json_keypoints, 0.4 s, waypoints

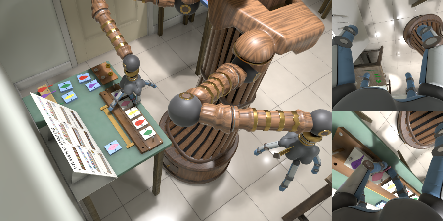R 454 -105 41, 0 0 -100, -11 99 0, 10, tips 0 -15 179, 140 0 162, 0 15 179, -139 0 163. L 148 626 345, 0 0 -100, 68 -74 0, 195, tips 0 110 179, 110 0 179, 0 -110 179, -110 0 179. Camera 831 803 1383, -31 -47 -83, -88 48 6
{"right": {"points": [453.7, -104.9, 160.7, 455.5, -120.5, 40.7, 452.1, -90.2, 40.6], "thumb": [0.0, -15.0, 178.9], "index": [139.6, 0.0, 162.3], "middle": [-0.3, 15.1, 178.9], "ring": [-139.2, 0.0, 163.2]}, "left": {"points": [148.1, 626.4, 465.1, 221.1, 547.2, 345.1, 75.1, 705.6, 345.1], "thumb": [0.0, 109.8, 178.8], "index": [109.8, 0.0, 178.8], "middle": [0.0, -109.9, 178.8], "ring": [-109.8, 0.0, 178.8]}}

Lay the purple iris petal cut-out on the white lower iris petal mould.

{"right": {"points": [453.8, -105.0, 163.4, 455.9, -122.7, 43.5, 452.0, -88.0, 43.4], "thumb": [0.0, -17.4, 178.9], "index": [144.9, 0.0, 158.1], "middle": [-0.3, 16.9, 179.0], "ring": [-145.5, 0.0, 158.1]}, "left": {"points": [148.2, 626.3, 465.1, 221.2, 547.1, 345.1, 75.2, 705.4, 345.2]}}
